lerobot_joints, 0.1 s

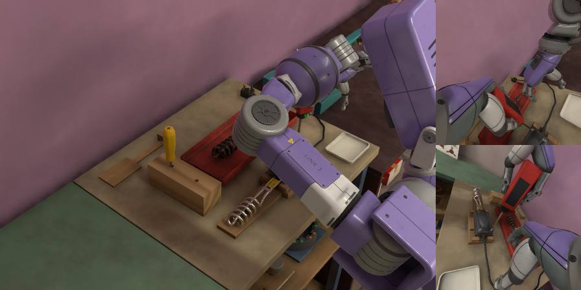R joints 119 76 -80 109 106 -63 -22, 486 -263 983, 0 1 -100, 60 80 1, 78, tips 15 0 124, 23 94 126, 6 94 125, -10 40 66. L joints 140 6 -86 97 73 -81 71, 486 -147 1076, 4 0 -100, -92 40 -4, 35, tips 14 -23 124, 21 -73 125, 4 -74 125, -13 -63 120. Torso joints 372. Base. Camera -154 909 1926, 51 -57 -64, -74 -68 2
{"right_j1.pos": 119.1, "right_j2.pos": 76.0, "right_j3.pos": -80.3, "right_j4.pos": 109.0, "right_j5.pos": 105.9, "right_j6.pos": -62.8, "right_j7.pos": -22.0, "right_grip.pos": 82, "right_thumb_x.pos": 14.7, "right_thumb_y.pos": 0.1, "right_thumb_z.pos": 124.0, "right_index_x.pos": 23.3, "right_index_y.pos": 93.6, "right_index_z.pos": 125.5, "right_middle_x.pos": 6.1, "right_middle_y.pos": 93.5, "right_middle_z.pos": 125.0, "right_ring_x.pos": -10.1, "right_ring_y.pos": 40.2, "right_ring_z.pos": 65.9, "left_j1.pos": 139.8, "left_j2.pos": 5.9, "left_j3.pos": -85.8, "left_j4.pos": 96.8, "left_j5.pos": 72.6, "left_j6.pos": -80.5, "left_j7.pos": 70.6, "left_grip.pos": 36, "left_thumb_x.pos": 14.3, "left_thumb_y.pos": -23.2, "left_thumb_z.pos": 123.8, "left_index_x.pos": 21.2, "left_index_y.pos": -72.7, "left_index_z.pos": 125.4, "left_middle_x.pos": 4.3, "left_middle_y.pos": -73.6, "left_middle_z.pos": 125.1, "left_ring_x.pos": -13.3, "left_ring_y.pos": -63.0, "left_ring_z.pos": 120.1, "t1.pos": 372.3, "forward.pos": 0.0, "left.pos": 0.0, "turn_left.pos": 0.0}

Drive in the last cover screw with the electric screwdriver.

{"right_j1.pos": 119.1, "right_j2.pos": 75.9, "right_j3.pos": -80.4, "right_j4.pos": 109.0, "right_j5.pos": 105.9, "right_j6.pos": -62.8, "right_j7.pos": -22.0, "right_grip.pos": 81, "right_thumb_x.pos": 14.8, "right_thumb_y.pos": 0.4, "right_thumb_z.pos": 124.1, "right_index_x.pos": 23.3, "right_index_y.pos": 94.0, "right_index_z.pos": 124.7, "right_middle_x.pos": 6.2, "right_middle_y.pos": 94.2, "right_middle_z.pos": 125.1, "right_ring_x.pos": -10.1, "right_ring_y.pos": 40.2, "right_ring_z.pos": 66.0, "left_j1.pos": 139.9, "left_j2.pos": 5.9, "left_j3.pos": -85.7, "left_j4.pos": 96.8, "left_j5.pos": 72.7, "left_j6.pos": -80.6, "left_j7.pos": 70.3, "left_grip.pos": 21, "left_thumb_x.pos": 22.5, "left_thumb_y.pos": -78.0, "left_thumb_z.pos": 91.9, "left_index_x.pos": 20.1, "left_index_y.pos": -36.9, "left_index_z.pos": 110.4, "left_middle_x.pos": 5.4, "left_middle_y.pos": -53.4, "left_middle_z.pos": 117.9, "left_ring_x.pos": -12.0, "left_ring_y.pos": -64.0, "left_ring_z.pos": 120.3, "t1.pos": 372.3, "forward.pos": 0.0, "left.pos": 0.0, "turn_left.pos": 0.0}
